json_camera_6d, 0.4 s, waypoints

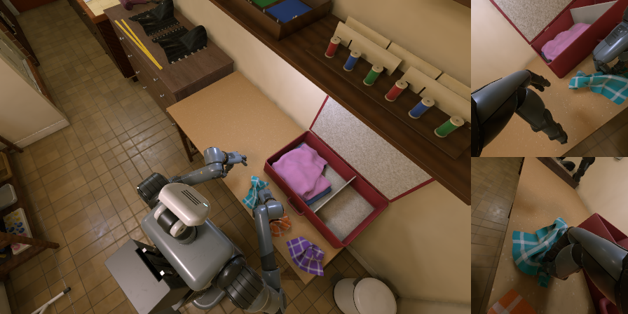R 140 238 1234, -1 46 89, -16 -88 46, 0, tips 16 35 123, 24 49 124, 6 48 123, -14 43 56. L -2 56 1183, 0 48 88, -86 45 -25, 96, tips 17 13 122, 29 -106 123, 6 -107 125, -13 -40 67. Base. Camera 1218, 0 -47 -88
{"right": {"position": [0.140, 0.238, 1.234], "rotation": [-0.987, 0.140, -0.079, -0.161, -0.875, 0.456], "gripper": 0.000, "thumb": [0.016, 0.035, 0.123], "index": [0.024, 0.049, 0.124], "middle": [0.006, 0.048, 0.123], "ring": [-0.014, 0.043, 0.056]}, "left": {"position": [-0.002, 0.056, 1.183], "rotation": [0.514, 0.753, -0.412, -0.858, 0.448, -0.251], "gripper": 0.096, "thumb": [0.017, 0.013, 0.122], "index": [0.029, -0.106, 0.123], "middle": [0.006, -0.107, 0.125], "ring": [-0.013, -0.040, 0.067]}, "base": [0.000, 0.000, 0.000]}

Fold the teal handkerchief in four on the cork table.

{"right": {"position": [0.140, 0.236, 1.229], "rotation": [-0.987, 0.139, -0.081, -0.161, -0.875, 0.457], "gripper": 0.000, "thumb": [0.021, 0.070, 0.107], "index": [0.023, 0.030, 0.115], "middle": [0.006, 0.033, 0.114], "ring": [-0.013, 0.042, 0.057]}, "left": {"position": [-0.002, 0.056, 1.184], "rotation": [0.514, 0.752, -0.412, -0.858, 0.448, -0.252], "gripper": 0.096, "thumb": [0.017, 0.013, 0.122], "index": [0.029, -0.106, 0.123], "middle": [0.006, -0.107, 0.125], "ring": [-0.013, -0.040, 0.067]}, "base": [0.000, 0.000, 0.000]}
